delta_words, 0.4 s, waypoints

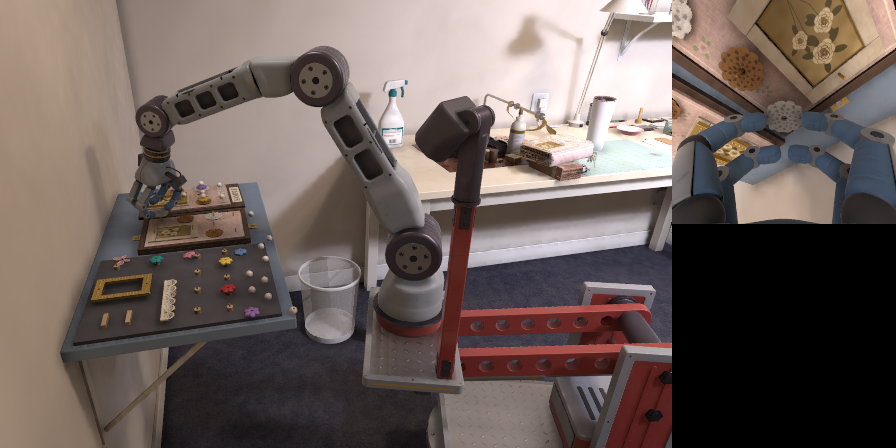R -448 520 1129, -23 97 12, -49 -1 -87, 33, tips 19 -24 132, 18 25 132, -18 11 127, -18 -11 127. Base. Camera 1382, 0 44 90, 100 0 0

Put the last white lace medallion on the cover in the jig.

R right 1 down 6 ccw 2 close 15t500508496i500488495m500500500r500500500 B500500500
